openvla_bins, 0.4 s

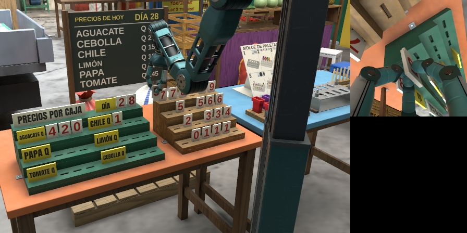R -79 -112 1481, -23 95 23, -48 10 -87, 2, tips 0 -8 151, 12 7 152, -5 3 151. Base. Camera 709, 2 -92 -39

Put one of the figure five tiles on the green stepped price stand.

68 160 104 124 129 127 2 128 128 128 128 128 128 128 128 128 128 128 128
